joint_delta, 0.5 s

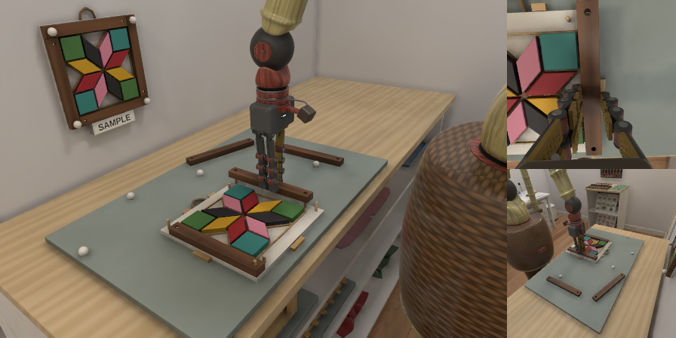R joints -13 15 37 108 0 20 9, 469 99 72, 1 0 -100, 7 -100 0, 24. Torso joints 293. Base. Camera 17 668 477, 59 -66 -46, -76 -65 -4

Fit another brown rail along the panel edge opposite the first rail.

R500514507492499487501476 B500500500
